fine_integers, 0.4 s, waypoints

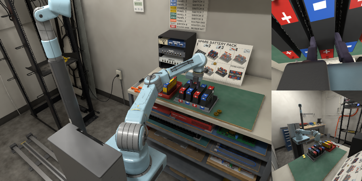R 721 -32 114, 0 1 -100, 1 100 1, 34. Base. Camera -372 -425 836, 64 55 -54, 60 -79 -9
72063,-3157,11370,94,31392,121,3361,0,0,0

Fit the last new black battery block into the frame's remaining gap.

72005,-3113,10108,90,31437,238,2518,-1,-1,0
